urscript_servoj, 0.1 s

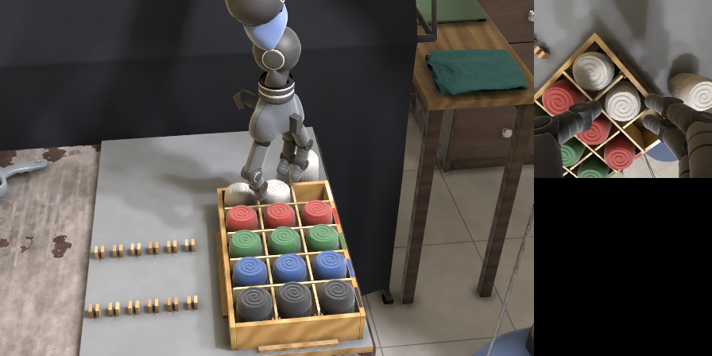R joints 29 86 -67 119 -58 -22 -61, 410 -571 115, 0 -1 -100, -100 5 0, 57, tips 0 -40 177, 15 39 178, -15 39 179. Torso joints 905. Camera 1306 69 972, -64 -47 -61, -59 81 -1
servoj([0.5080, 1.4923, -1.1702, 2.0735, -1.0044, -0.3779, -1.0613])
rq_move(160)
set_thumb([0.000, -0.040, 0.177])
set_index([0.015, 0.039, 0.178])
set_middle([-0.015, 0.039, 0.179])
set_torso([0.905])

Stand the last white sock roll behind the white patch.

servoj([0.4860, 1.5440, -1.1784, 2.1199, -0.9690, -0.3751, -1.0623])
set_thumb([0.000, -0.041, 0.177])
set_middle([-0.015, 0.040, 0.179])
